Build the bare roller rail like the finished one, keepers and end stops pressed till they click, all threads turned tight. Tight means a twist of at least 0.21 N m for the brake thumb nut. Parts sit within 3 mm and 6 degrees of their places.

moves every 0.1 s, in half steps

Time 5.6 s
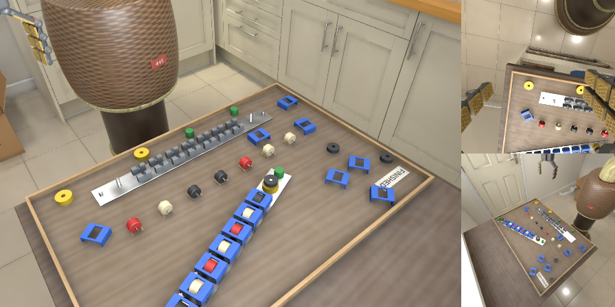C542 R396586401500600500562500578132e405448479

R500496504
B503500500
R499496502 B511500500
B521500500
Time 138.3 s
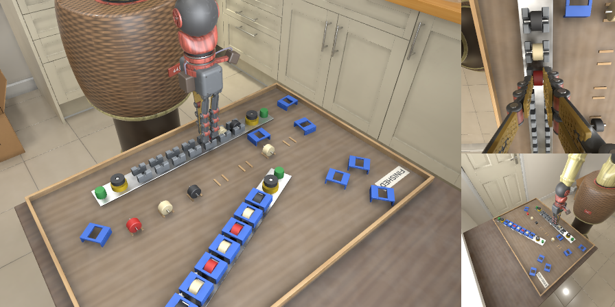C542 R485634419500600500561500421018e462469457

hold
R499496502
R499486502
R501476503500500500506
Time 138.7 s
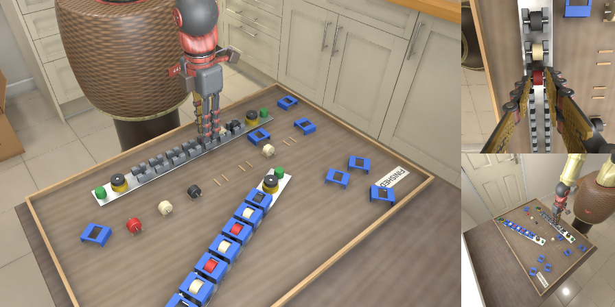C542 R485633419500600500561500421024e462469458

R513476500
R529484496500498500500
R549492490
R569496486
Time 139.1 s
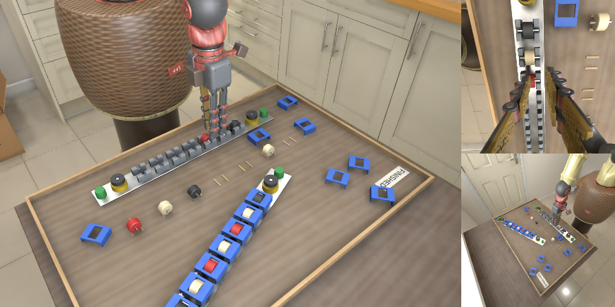C542 R491629418500600500562500422025e464468459

R586496483
R594496480
R588500482
R578506484499498497500
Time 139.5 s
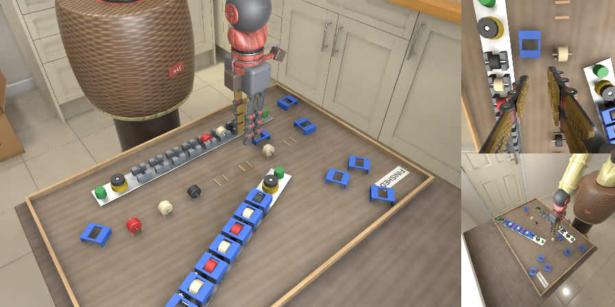C542 R511630414499600500562501422030e474473458

R559508488
R542506491
R525504494
R514502498
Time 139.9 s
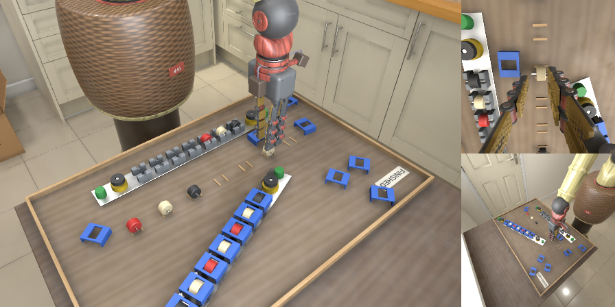C542 R521632412500600500563500422030e480477457

R507498499
hold
R497498501
hold
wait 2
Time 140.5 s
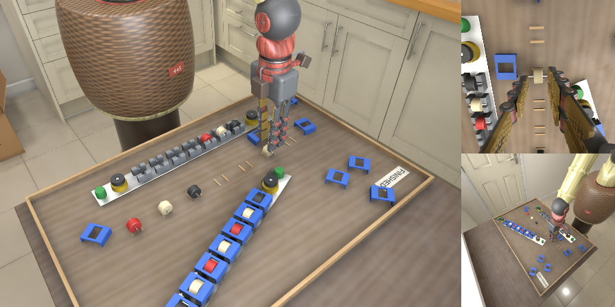C542 R523632411500600500563500422030e480478457

R497500501
R497504501
R497508501
R497508501500500500470
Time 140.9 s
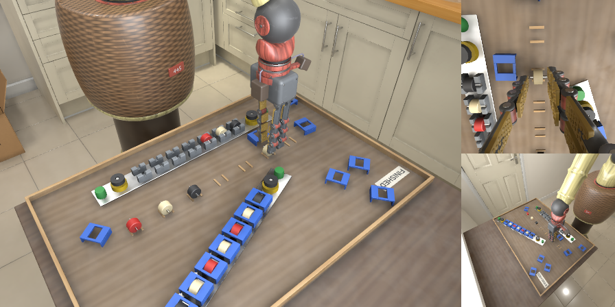C542 R522634411500600500563500422030e481479456

R499508502
R499506502
hold
hold
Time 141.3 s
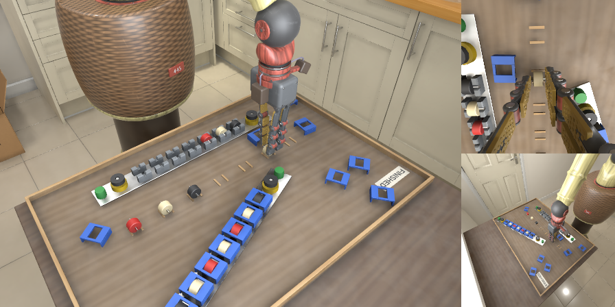C542 R522636411500600500563500422022e481480456

hold
hold
hold
hold
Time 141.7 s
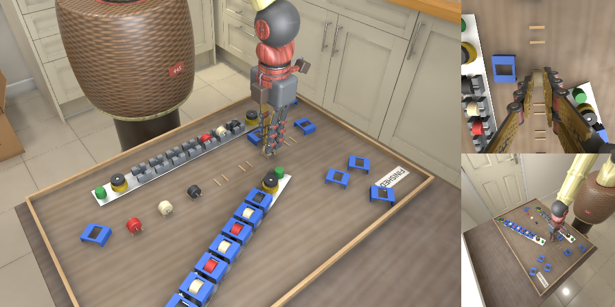C542 R522635411500600500563500422015e481480456

R497486501
R496472500
R482458500
R461456503
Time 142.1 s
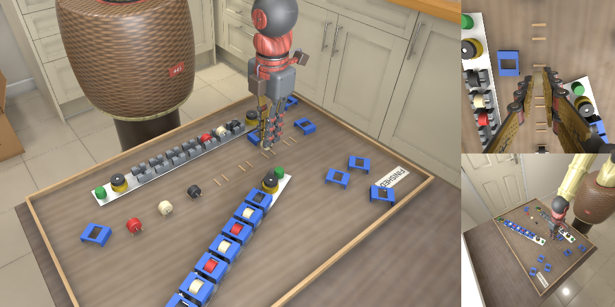C542 R520630411501600500563499422015e479476457

R434462504
R412474504502502501500
R394486505
R383492504
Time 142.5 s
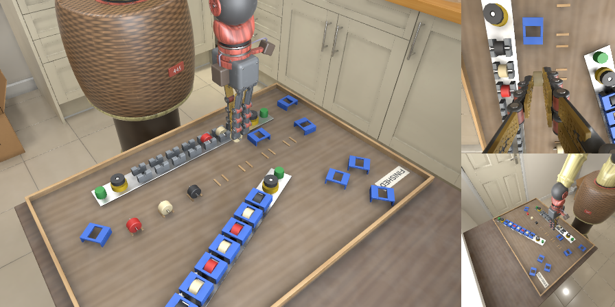C542 R500625412501600500562499422015e468468459

R387500506
R400504506
R422506505
R444504502
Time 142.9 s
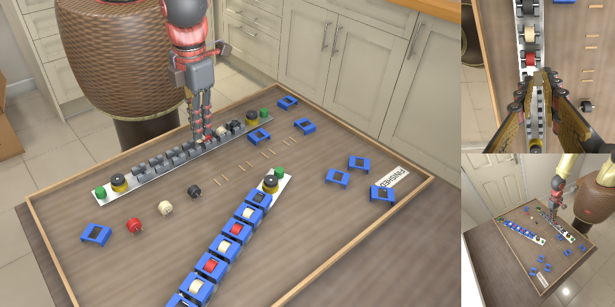C542 R480626413501600501562500421015e457465457

R465506503
R481508502
R492506503
hold
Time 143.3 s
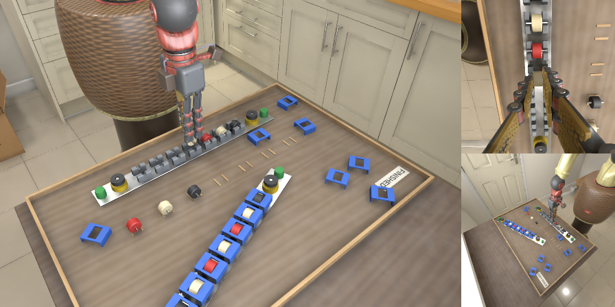C542 R477628413500600500562500422015e455466456

hold
R498496504
hold
R499498502
R499502502
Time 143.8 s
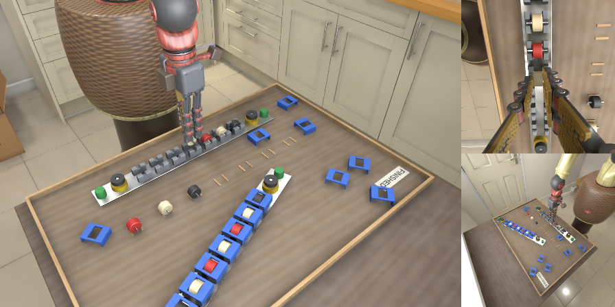C542 R476628413500600500562500422015e455466456

R499512502
R499524502498502499500
R499524502
R501512503
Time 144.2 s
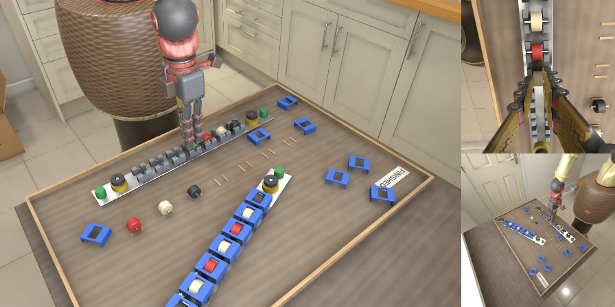C542 R476633413500600500561500421015e456469454

R499502502
hold
hold
hold
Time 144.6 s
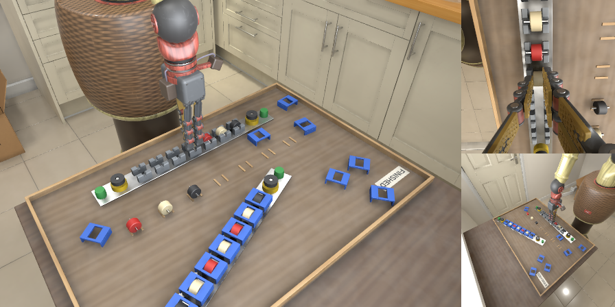C542 R477634413501600500561499421015e456470453

R499496502500500500510
R499496502500500500509
hold
hold
hold
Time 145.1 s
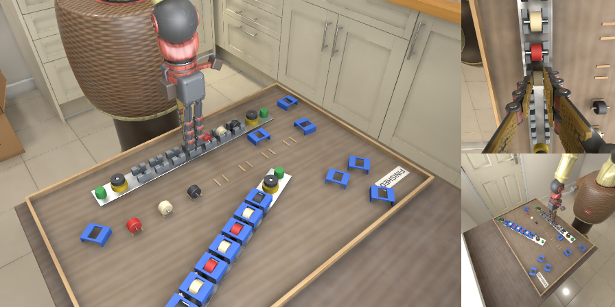C542 R477634413501600500561500421021e456470453

hold
R498492504
R498480504
R496476494500500500506
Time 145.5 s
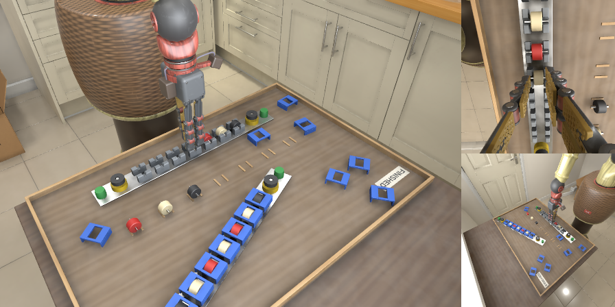C542 R476632413501600500561500421024e456469454

R491480478
R481488456500498500500
R470492433
R461494410
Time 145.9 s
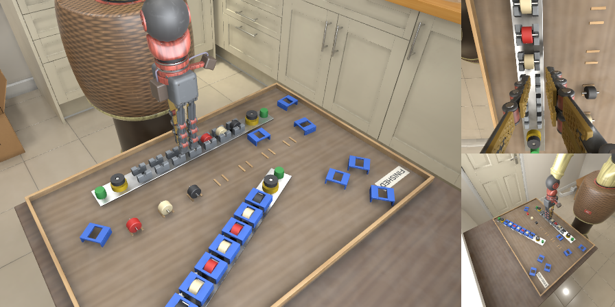C542 R473629403501600500562500422025e452469451

R453494394
R449496387499498502500
R450496386
R454498392497498501500
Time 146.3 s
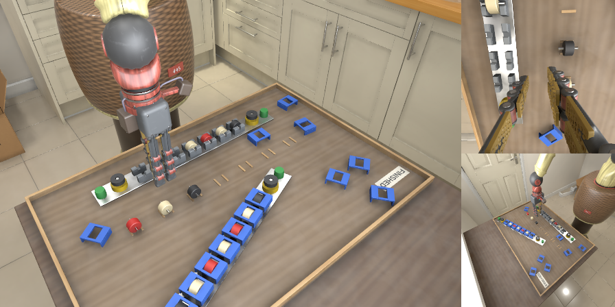C542 R462629379500600501563500422030e446476439

R458502402
R466506422497498501500
R475508441
R483508461
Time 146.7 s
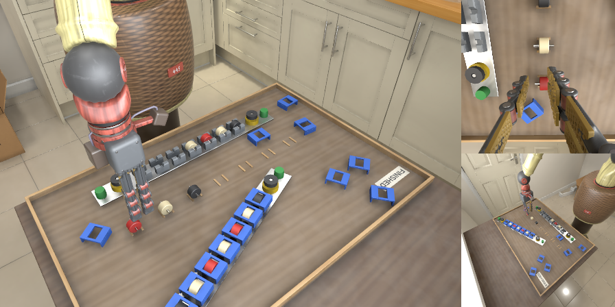C542 R454631360500600501564500423030e441484430

R489504477
R495500491
hold
hold
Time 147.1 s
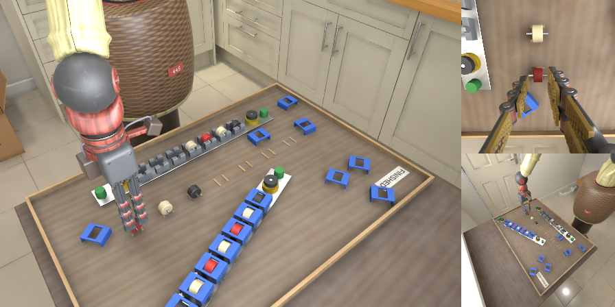C542 R453632357500600500564500423030e440486429

hold
hold
hold
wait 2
R500500504
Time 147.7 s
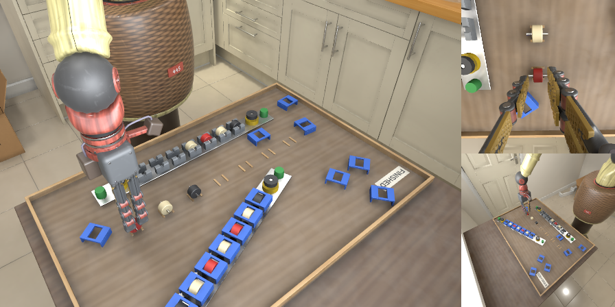C542 R453632357500600500564500423030e441486429

R502502505500502500500
R500506504
R501508503500502500470
R499508502
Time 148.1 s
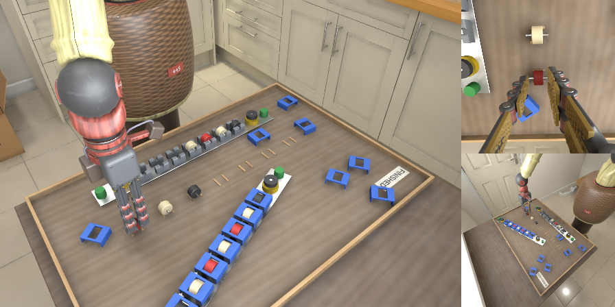C542 R453635357500600500563500422030e441488428

R499504502
R498500504
R500498504
hold
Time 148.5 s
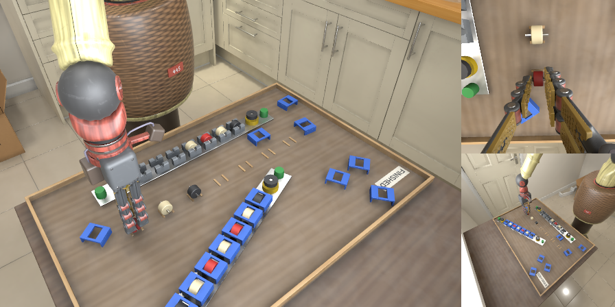C542 R453635357500600500563500422016e441488427

hold
hold
hold
R499484502
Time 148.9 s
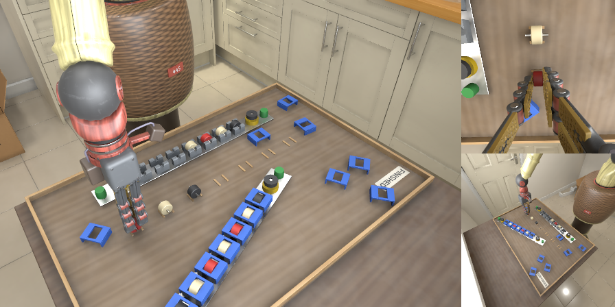C542 R453635357500600500563500422015e441488427

R500472504
R503464517
R508464535
R515470556
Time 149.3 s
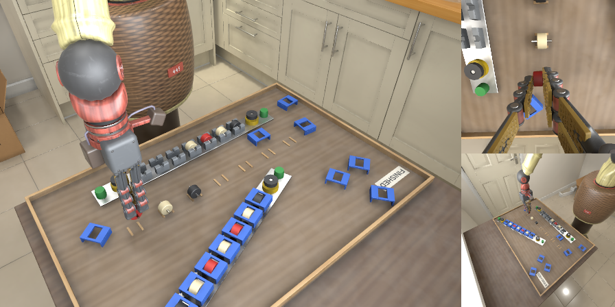C542 R454629362500600499563499422015e441483431

R523478573
R526486590
R529492602
R530494605
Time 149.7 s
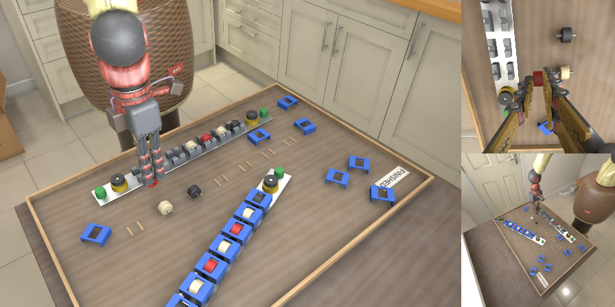C542 R461627381500600499563499422015e444474441

R529496602
R526498594503502499500
R522502584
R517502566
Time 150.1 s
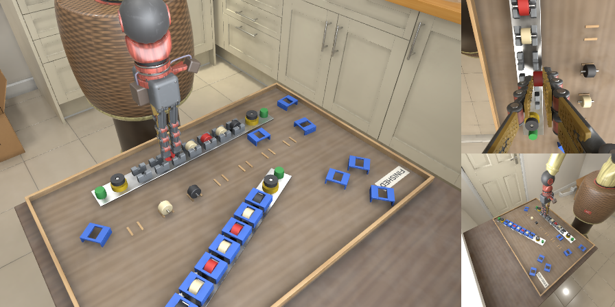C542 R466627401500600500562500421015e448468450

R513502548
R510500531
R505498518
R502498510
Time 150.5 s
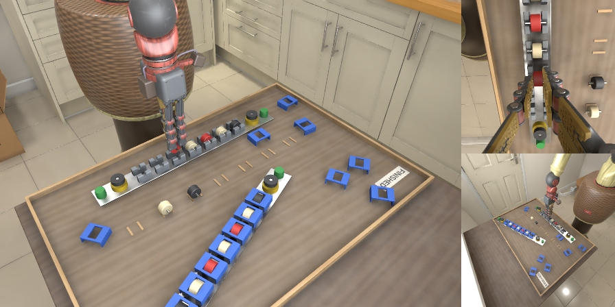C542 R468628406500600500562500421015e450467453

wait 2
R499496502
hold
R499500502
R499508502
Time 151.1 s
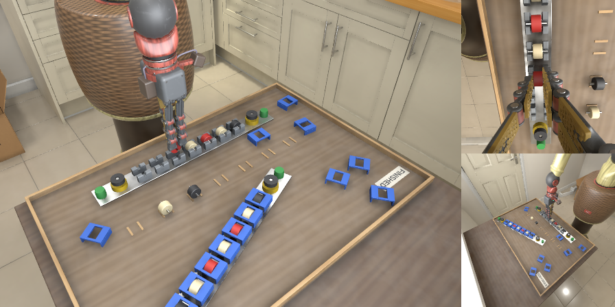C542 R468628406500600500562500421015e450467453

R499518502
R499524502
R499518502
R498508504
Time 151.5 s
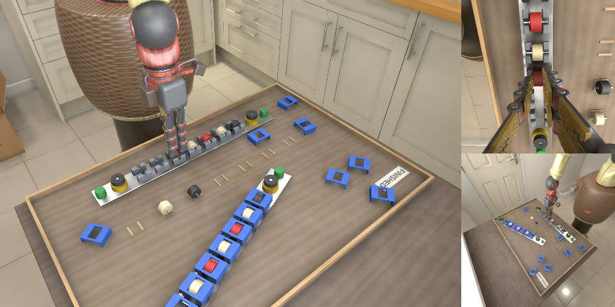C542 R468633406500600500562500421015e451471450

R499500502
hold
hold
R501496503500500500510
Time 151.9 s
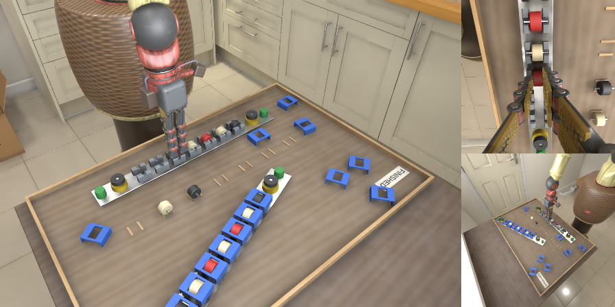C542 R468634406500600500562500421015e451471450

R501496503500500500509
hold
hold
hold
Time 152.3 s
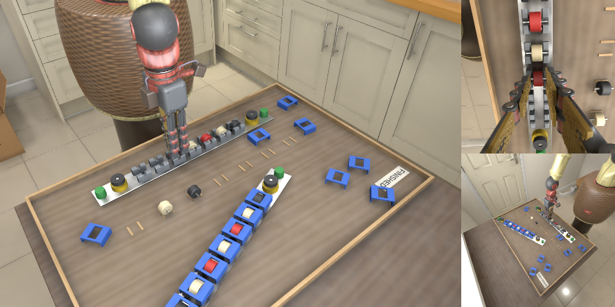C542 R468634406500600500562500421024e451471450

hold
R498494504
R498486504
R500476500500500500506
R500476487
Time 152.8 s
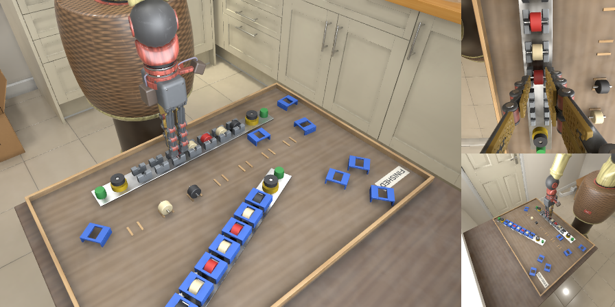C542 R468631406500600500562500421024e450469451

R498484472
R499492451
R499494431
R497494412
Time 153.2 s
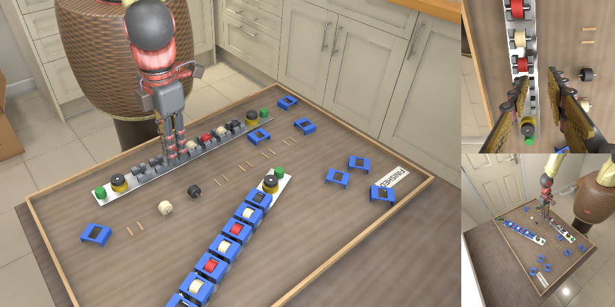C542 R468629395500600501562500421030e449471447

R496496405498498499500
R496502410
R498506421
R500508440
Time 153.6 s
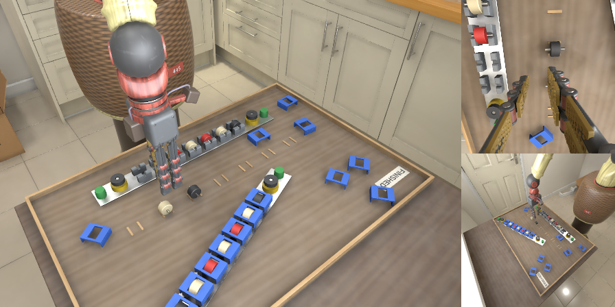C542 R467630375500600501562500422030e448479437

R498506457
R499504475
R500500487
R500498496
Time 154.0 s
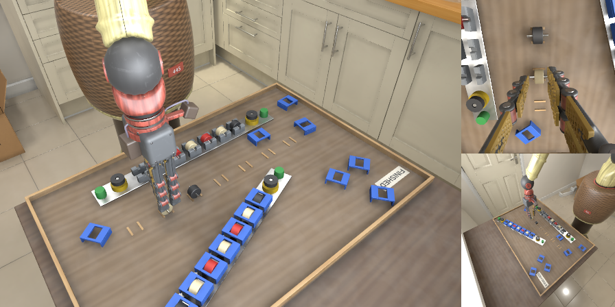C542 R467632368500600500562500422030e448483434

hold
hold
R500500504499498502500
R500504504499496502500
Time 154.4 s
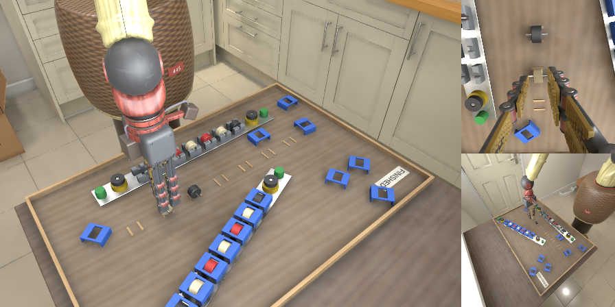C542 R467632368500600500563500422030e449483434

R500508504
R498508504500500500470
R498506504
R499504502
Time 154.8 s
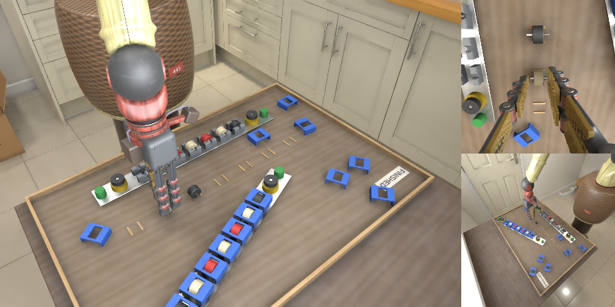C542 R467635368500600500564500423030e449485433

hold
R501498503
hold
hold
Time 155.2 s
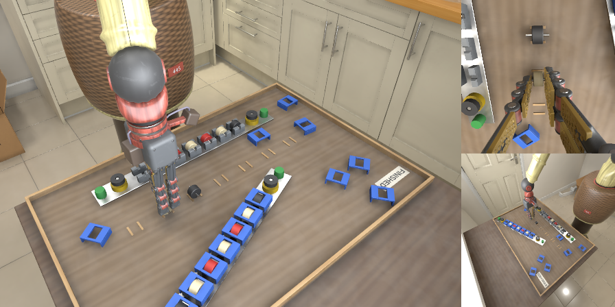C542 R467636368500600500564500423016e449485432

hold
hold
R499484502
R497472505
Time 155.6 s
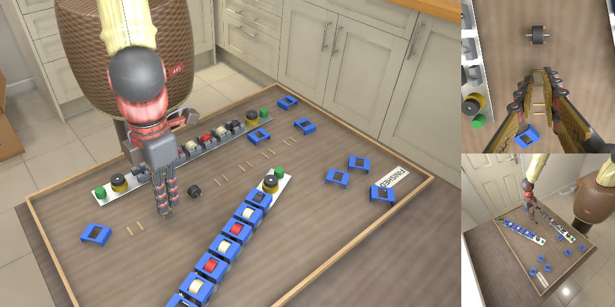C542 R467635368500600500564500423015e449484433

R495464520
R492464540
R485470564
R478480583500502500500
